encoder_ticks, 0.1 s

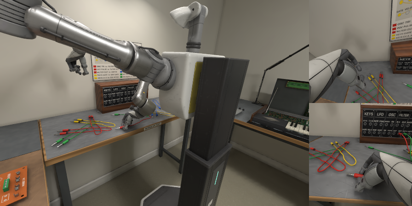R joints 88 -3 -100 111 -150 91 -13, 366 203 8, 13 51 -85, 97 -24 0, 3, tips 18 37 122, 19 64 124, 7 48 68, -11 46 60. L joints 120 108 -106 123 -98 65 -106, 502 376 334, 13 -23 -96, -88 -47 0, 5, tips 17 -35 122, 19 -66 123, 7 -47 80, -11 -43 71. Torso joints 748. Base. Camera -349 582 451, 71 -63 -32, -65 -76 6
3053,2019,906,3306,346,3086,1899,3,18,37,122,19,64,124,7,48,68,-11,46,60,3416,3278,841,3450,937,2783,845,5,17,-35,122,19,-66,123,7,-47,80,-11,-43,71,748,0,0,2048

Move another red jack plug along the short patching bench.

3053,2018,906,3305,346,3087,1899,3,18,38,121,19,65,123,7,48,68,-11,46,61,3416,3278,841,3450,937,2783,845,5,18,-36,122,19,-65,123,7,-47,80,-11,-43,70,748,0,0,2048
